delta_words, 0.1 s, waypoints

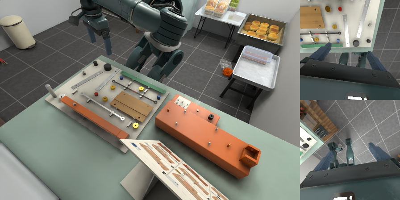R -419 293 946, 0 100 0, -54 0 84, 110. L -198 381 586, -1 100 0, -69 0 72, 110. Base. Camera 561, 2 79 62, 100 -2 0

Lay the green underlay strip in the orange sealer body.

R right 0 L down 3 away 5 ccw 1 B500500500
